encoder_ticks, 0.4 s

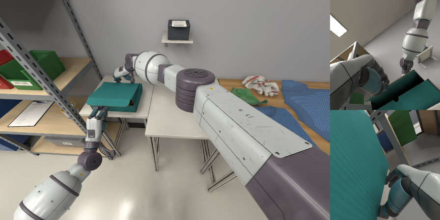R joints 106 -10 -91 31 100 -35 -60, 970 289 57, 45 1 -89, 12 99 7, 76, tips 21 9 153, 30 106 154, 6 106 155. L joints 15 42 -16 112 -117 -44 145, 655 322 96, 100 -4 -8, -8 2 -100, 0, tips 21 -51 152, 30 -63 154, 6 -61 153. Torso joints 433. Base. Head 0 48. Camera 217 0 584, 67 0 -74, 0 -100 0
3249,1932,1013,2396,3185,1653,1365,76,21,9,153,30,106,154,6,106,155,2213,2528,1868,3317,717,1544,3698,0,21,-51,152,30,-63,154,6,-61,153,433,0,0,2048,2048,2595

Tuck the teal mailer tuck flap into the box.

3250,1932,1013,2397,3185,1653,1365,76,21,9,153,31,106,154,6,106,154,2229,2525,1865,3310,722,1552,3696,0,21,-50,152,30,-62,154,6,-62,153,433,0,0,2048,2048,2595
